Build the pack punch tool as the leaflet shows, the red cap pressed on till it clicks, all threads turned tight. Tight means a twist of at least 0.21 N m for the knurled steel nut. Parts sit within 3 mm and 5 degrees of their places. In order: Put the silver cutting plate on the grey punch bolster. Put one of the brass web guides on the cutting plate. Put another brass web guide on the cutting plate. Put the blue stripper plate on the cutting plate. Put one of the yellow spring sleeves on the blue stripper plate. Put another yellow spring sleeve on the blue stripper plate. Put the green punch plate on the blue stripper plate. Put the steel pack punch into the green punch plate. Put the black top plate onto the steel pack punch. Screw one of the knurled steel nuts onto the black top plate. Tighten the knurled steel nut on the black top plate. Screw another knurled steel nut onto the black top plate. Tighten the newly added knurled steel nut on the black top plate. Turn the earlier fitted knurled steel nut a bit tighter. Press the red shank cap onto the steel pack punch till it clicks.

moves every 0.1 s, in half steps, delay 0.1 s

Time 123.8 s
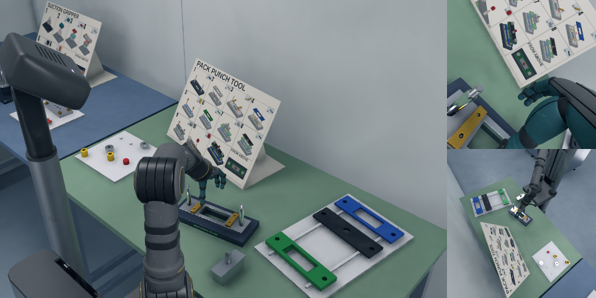C534 R497733537507600497555498583076t513492604i520580605m505581605e474651445

R647504487496518499500t500504500
R647506485496518499500t500503500
R647504485498516501500
R647504485498516501500
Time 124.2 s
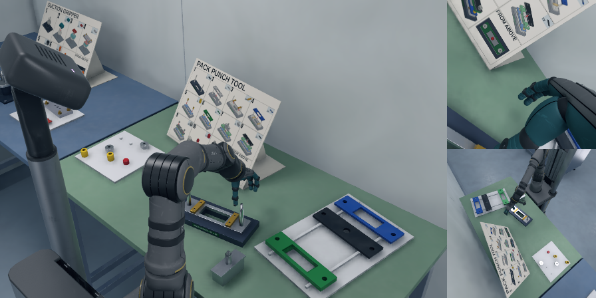C534 R521733535507600494564501577071t513497605i520580605m506581605e477652450

R647504485499514503500
R647504485499514503500
R647504485501512504500
R647504485503512503500
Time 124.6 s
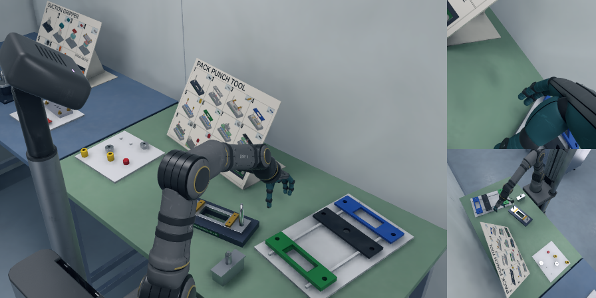C534 R545734533505600492570503571070t513498605i520580605m506581605e485655456

R647504485503512503500
R647504485503510503500
R647504485505510503500
R647506485507510502500
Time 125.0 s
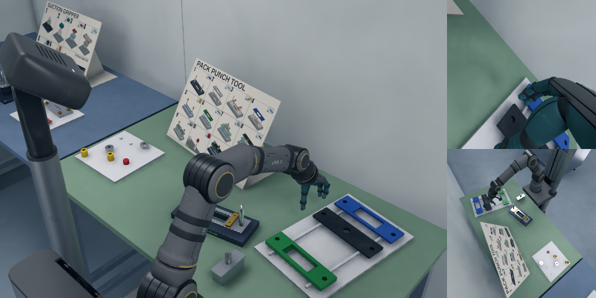C534 R569735530502600492575504567070t513498605i520580605m506581605e498662461

R644506484509510501500
R642504484509510501500
R630504486510508499500
R610502489508506499500
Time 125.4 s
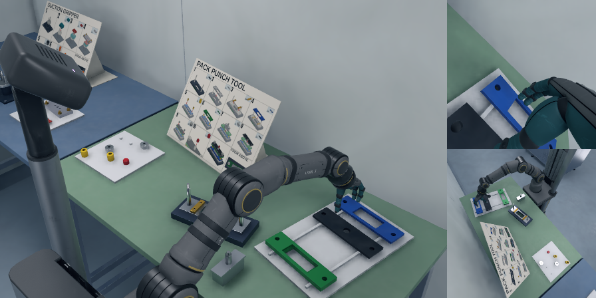C534 R593736528499600496578503562070t513498605i520580605m506581605e513675464

R571502493506504498500
R537500496504502499500
hold
hold
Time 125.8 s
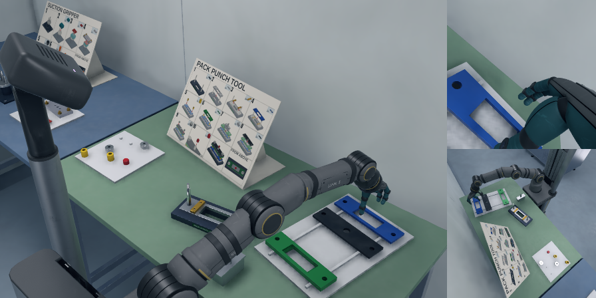C534 R607736527499600499580501560070t513498605i520580605m506581605e523690465

R500500500
hold
hold
hold
hold
